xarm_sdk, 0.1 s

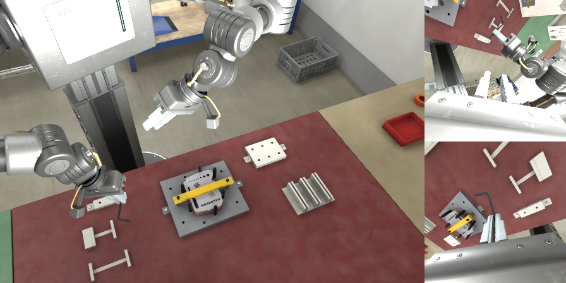R 453 -174 134, 11 27 -96, -64 -72 -28, 4. L 449 -34 343, -35 -62 -70, 14 -78 61, 24. Camera 914 -244 911, -47 40 -79, 63 78 2
right.set_servo_cartesian([453.0, -174.5, 134.4, -163.7, 5.2, -40.0])
right.set_gripper_position(32)
left.set_servo_cartesian([449.2, -34.4, 342.9, 139.0, 20.9, -7.3])
left.set_gripper_position(183)

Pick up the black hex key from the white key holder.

right.set_servo_cartesian([449.8, -163.3, 151.9, -160.3, 7.5, -24.1])
right.set_gripper_position(3)
left.set_servo_cartesian([449.5, -34.0, 343.8, 138.9, 20.8, -7.3])
